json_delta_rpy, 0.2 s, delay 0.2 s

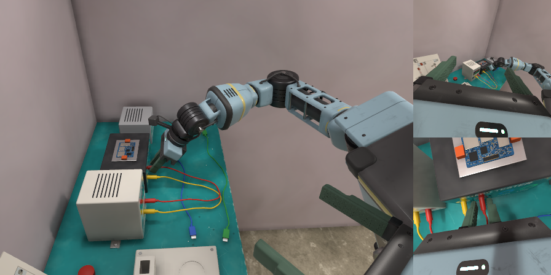R 557 -511 834, 55 -7 -83, -13 -99 0, 22. L 418 10 1207, 48 -87 -7, -88 -48 -1, 110. Base. Camera 573 179 1469, -20 -77 -61, -98 21 5

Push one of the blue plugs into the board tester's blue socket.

{"right": {"position": {"x": -8.3, "y": 1.4, "z": 19.0}, "rotation": {"roll": 0.0, "pitch": 0.0, "yaw": 0.5}}}
